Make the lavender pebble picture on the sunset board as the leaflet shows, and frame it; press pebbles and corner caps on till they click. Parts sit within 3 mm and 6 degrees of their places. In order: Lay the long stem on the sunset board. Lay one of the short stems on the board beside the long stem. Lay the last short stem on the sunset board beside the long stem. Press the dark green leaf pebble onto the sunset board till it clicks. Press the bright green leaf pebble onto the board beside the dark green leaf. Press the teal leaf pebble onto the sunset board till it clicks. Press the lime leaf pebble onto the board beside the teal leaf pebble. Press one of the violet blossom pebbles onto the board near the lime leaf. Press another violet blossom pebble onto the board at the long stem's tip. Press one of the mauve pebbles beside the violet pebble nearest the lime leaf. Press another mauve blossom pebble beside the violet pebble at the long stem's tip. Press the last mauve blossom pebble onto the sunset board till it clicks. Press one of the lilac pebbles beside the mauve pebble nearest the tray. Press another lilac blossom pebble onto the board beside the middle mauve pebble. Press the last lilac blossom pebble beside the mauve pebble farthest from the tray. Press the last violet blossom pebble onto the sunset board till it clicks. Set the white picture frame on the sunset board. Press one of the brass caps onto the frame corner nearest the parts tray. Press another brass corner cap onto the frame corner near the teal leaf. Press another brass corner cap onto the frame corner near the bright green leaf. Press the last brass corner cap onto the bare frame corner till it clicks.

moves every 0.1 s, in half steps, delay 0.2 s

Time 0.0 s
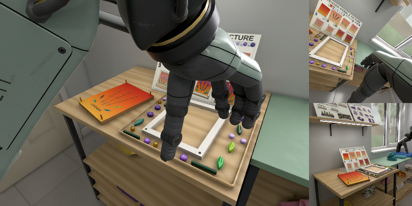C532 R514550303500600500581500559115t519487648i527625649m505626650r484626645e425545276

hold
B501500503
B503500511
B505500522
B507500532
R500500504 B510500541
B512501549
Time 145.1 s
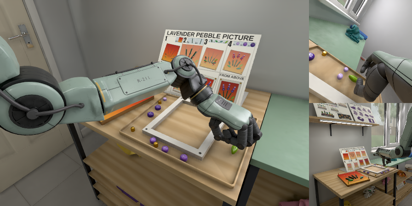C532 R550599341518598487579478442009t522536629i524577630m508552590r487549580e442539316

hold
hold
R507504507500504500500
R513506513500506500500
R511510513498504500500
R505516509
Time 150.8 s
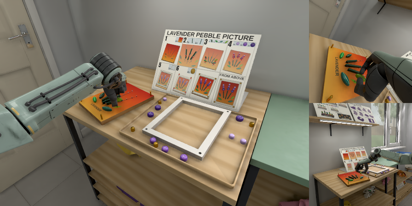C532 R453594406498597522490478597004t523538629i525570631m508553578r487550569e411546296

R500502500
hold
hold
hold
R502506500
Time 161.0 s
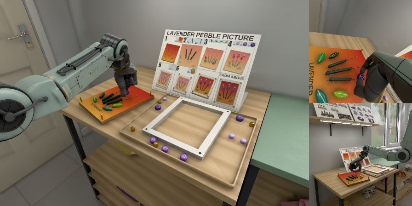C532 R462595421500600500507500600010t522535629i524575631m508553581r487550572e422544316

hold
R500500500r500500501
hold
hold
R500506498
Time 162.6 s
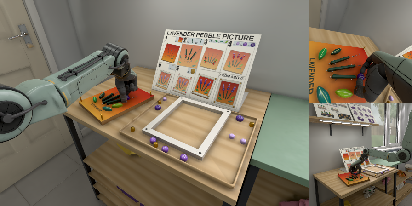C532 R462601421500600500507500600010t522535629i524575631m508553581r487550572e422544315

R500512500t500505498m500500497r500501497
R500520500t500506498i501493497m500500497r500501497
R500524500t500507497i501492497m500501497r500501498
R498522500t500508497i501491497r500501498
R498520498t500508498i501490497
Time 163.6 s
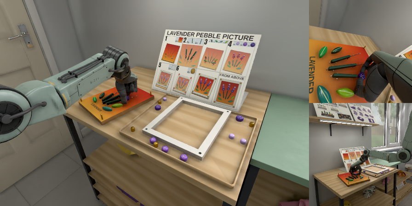C532 R462603421500600501507499600010t522536628i524575630m508554576r487552567e422544315

R500488500
R500490502500500500500
hold
R500492500
hold
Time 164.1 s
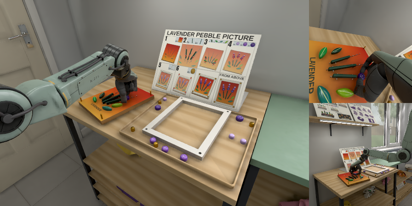C532 R462602421500600500508500600010t522536629i524575632m508554576r487552567e422544316

hold
hold
R500498500t500505498i501494497
R500500500t500501500i500499500
Rt500499500i500501500
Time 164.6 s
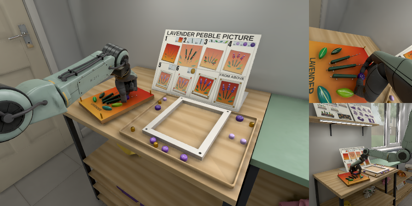C532 R462602421500600500508500600010t522536629i524575632m508554576r487552567e422544315

hold
Rt500499500i500502500
Rt500498500
Rt500495500i499505500m500500501r500500501
Ri499506499m500499506r500498505
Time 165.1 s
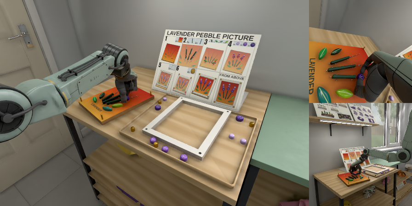C532 R462601421500600500507500600012t522535629i524576632m508554576r487552567e422544315

R500498500t500498500i499504499m500498509r500499506
R500494500t500501500m500498509r500499506
R500486500i500500499m500500507r500499506
R502478498r500498505
R509470495500506500500m500501503r500498504
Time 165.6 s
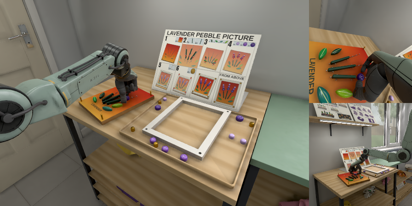C532 R462601421500600500507500600017t522531629i523582631m508552586r487550574e422544315

R519464490500514500500r500499502
R536468480500526500500
R554476470498536500500
R562486465498542500500
R564494465500544500500
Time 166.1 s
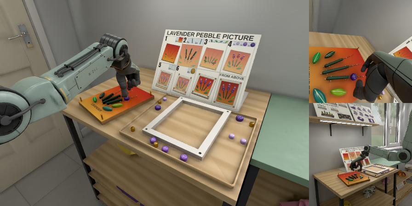C532 R468592418500600500523500597017t522531629i523582630m508553590r487548579e422544313

R564498465500544500500
R564502465500544500500
R566510465498546498500
R564516465498544498500
R554524470500536498500
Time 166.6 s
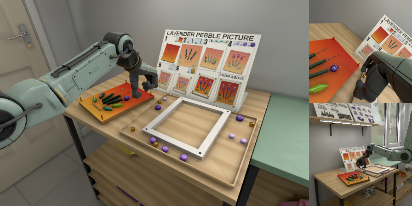C532 R486591408499600501561500579017t522531629i523582630m508553590r487548579e422545311

R541528478498528498500
R526526487498518498500
R515520494500510498500
R506514497
R502508498
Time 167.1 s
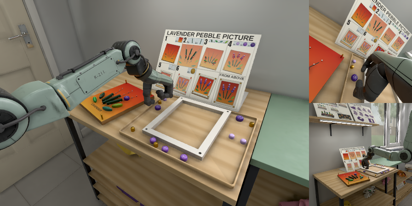C532 R497598401500600500580500560017t522531629i523582630m508553590r487548579e423544311

R500504500
hold
hold
R495504510500502500500
R490508517
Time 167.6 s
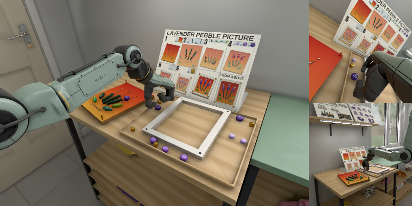C532 R498599401500600500581500559017t522531629i523582630m508553590r487548579e423544311

R490512515
R493516509
R498518504
R500520500
R500518498
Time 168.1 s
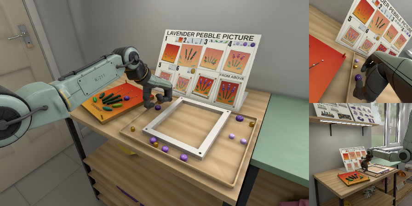C532 R496602404500600500581500559017t522531629i523582630m508553590r487548579e424544313

R500512500
hold
hold
hold
Rt500503500i500497500
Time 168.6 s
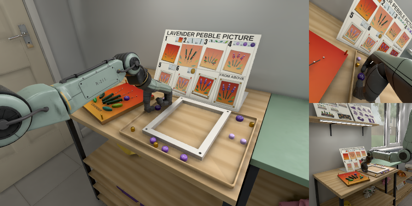C532 R496606404500600500581500559017t522531629i523582630m508553590r487548579e424544313

Rt500505500i500495500
hold
Ri500495500
Ri500495500
Rt500497500i500499500
Rt501500499i501499499m500500498r500500499
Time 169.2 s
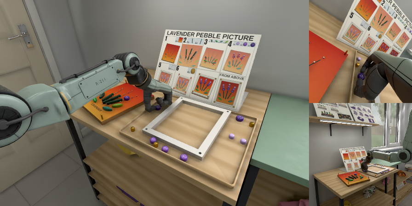C532 R496606404500600500581500559010t522536629i523576631m508553590r487548579e424544313

Rt501502498i501498498m500499496r500500496
Rt501504498i501496498
R500496500t500503499i500496499m500500496r500500496
R500490500m500500496r500500497
R500484500t499501499i500497499m500500496r500501497
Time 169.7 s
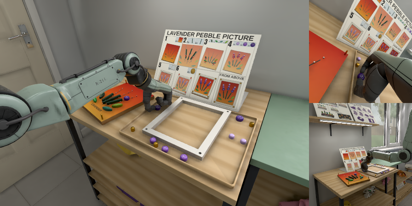C532 R496606404500600500581500559009t523535628i524575630m508552586r487548576e424544313

R498476500m500500497
R498468502498502500500t500501499m500501499r500501499
R491462507498508500500
R478456516500514500500
R463460526500522500500
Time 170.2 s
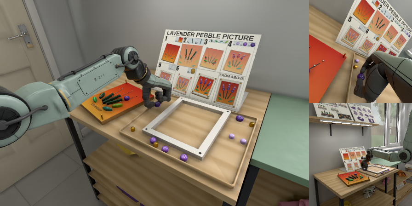C532 R496600404500600500581500558010t522535628i524575631m508553581r487549572e423544313

R450470537500532500500
R439482544500540502500
R436490547498542502500t500502499
R436496547498540500500t500503499i501496498m500500499r500501499
R437500545500540500500i501495498m500500498
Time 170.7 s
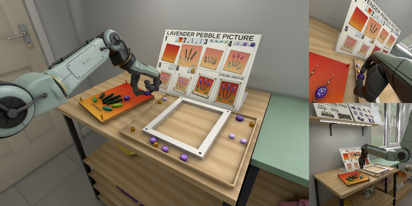C532 R484591412500600501594500535010t523535628i524575631m508553581r487550572e422543319

R437504545500540502500m500500498r500501498
R437506545498540502500m500500498
R443510542498536502500
R452514537500530502500
R463514526500524500500
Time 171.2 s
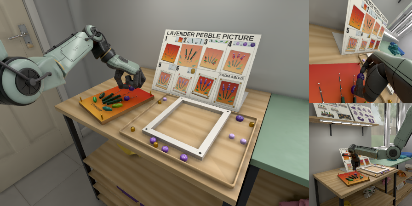C532 R465592426500600500600500493010t523535629i524575631m508553579r487551570e418535341

R476510516500516500500
R487508509500508502500
R493506505500504502500
R498504502t499502499i500497499
R500504500m500500502r500499501
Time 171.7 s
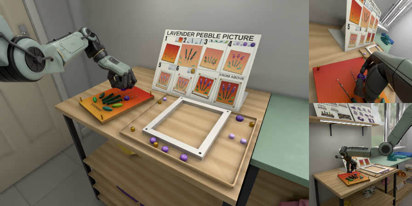C532 R458595431500600500597500476010t523535629i524575631m508553578r487551570e417531349

R500502500r500499502
Rm500500503
Rr500500502
hold
hold
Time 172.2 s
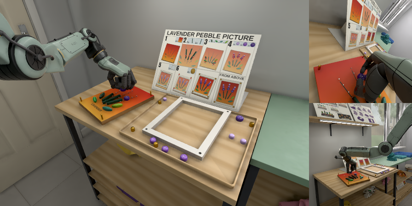C532 R457596432500600500597500475010t522535629i524575631m508553582r487550572e417530350

R500506500
R500512500
R500516502
R498518500
R498516500
R500512500
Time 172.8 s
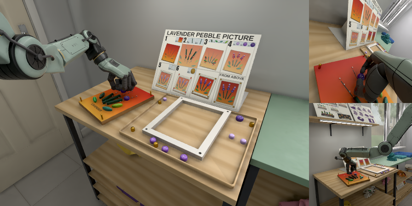C532 R457598432500600500597500475010t522535629i524575631m508553582r487550573e417530351

R500506500
R500502500
hold
hold
R500504500i501496498
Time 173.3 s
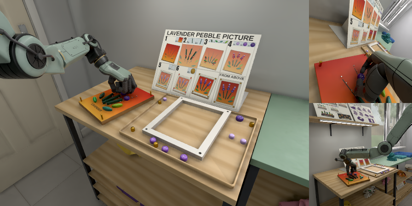C532 R457601432500600500597500475010t522535629i524575631m508553582r487550573e417530351

R500508500t500504498i501494497m500500498r500500498
R500512500m500500497r500501497
R500520500t500505498m500500496r500501497
R500522500500500500500t501506498i502493497r500501497
R500520498t501506498i502492497m500501498
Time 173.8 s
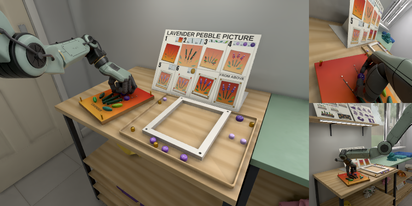C532 R457602432500600500597500475010t522535628i524575630m508553579r487551570e417529351

R500518498t501507499i501491497m500501498
R500514498t501508498
R500504496t501509498i501490497
R500494496r500500499
R500490498
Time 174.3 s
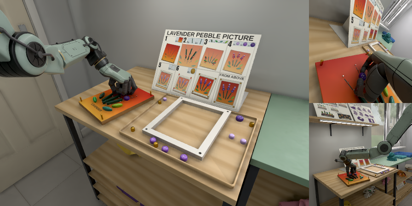C532 R457603432500600501597500475009t521537627i524574629m508554576r487551568e417529352

R500488498t502507498i502491496
hold
Rt501507497
hold
hold
